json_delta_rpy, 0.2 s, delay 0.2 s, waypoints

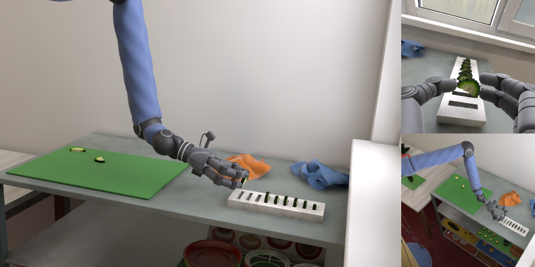R -170 -1045 74, -77 -58 -26, -63 76 15, 38, tips 0 -31 159, 15 28 160, -15 31 161. Base. Camera -1106 -301 515, 82 -51 -26, -52 -85 5

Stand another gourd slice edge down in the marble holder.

{"arm": {"position": {"x": -28.1, "y": -22.6, "z": -9.5}, "rotation": {"roll": -1.4, "pitch": 1.8, "yaw": 0.6}, "grip": 0.22, "thumb": {"thumb_x": 0.0, "thumb_y": 1.6, "thumb_z": -0.9}, "index": {"index_x": 0.0, "index_y": 0.8, "index_z": 0.2}, "middle": {"middle_x": 0.0, "middle_y": -3.2, "middle_z": -0.4}}, "base": {"forward": -1.2, "left": 0.3, "turn_left": -0.1}}
